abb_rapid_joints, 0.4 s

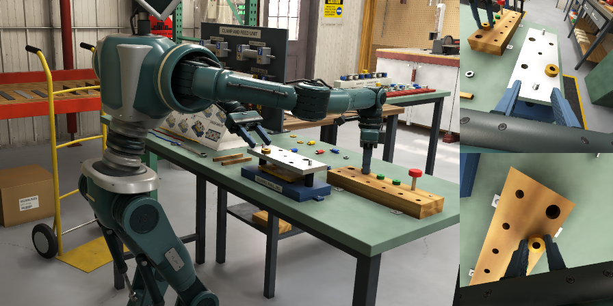R joints 80 59 -84 73 -96 87 -117, 517 -439 58, 0 -2 -100, 76 65 -2, 27. L joints 70 16 -93 112 -121 29 12, 320 -186 102, -1 -88 -48, -100 1 0, 50. Torso joints 420. Base. Camera -657 -1355 506, 57 77 -28, 81 -59 3
T_ROB_R: MoveAbsJ [79.9,59.4,-83.7,73.4,-95.5,86.7,-116.7], vmax, fine, tool0;
T_ROB_R: g_MoveTo 26.9;
T_ROB_L: MoveAbsJ [70.5,16.2,-92.8,111.8,-120.9,28.8,11.9], vmax, fine, tool0;
T_ROB_L: g_MoveTo 49.7;
Set_torso [420.1];
Set_base [0.0,0.0,0.0];

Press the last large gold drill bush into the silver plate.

T_ROB_R: MoveAbsJ [84.1,63.0,-81.8,80.8,-94.4,93.0,-113.1], vmax, fine, tool0;
T_ROB_R: g_MoveTo 0.0;
T_ROB_L: MoveAbsJ [70.4,15.8,-93.4,111.3,-120.9,29.7,12.0], vmax, fine, tool0;
Set_base [0.2,0.2,0.0];
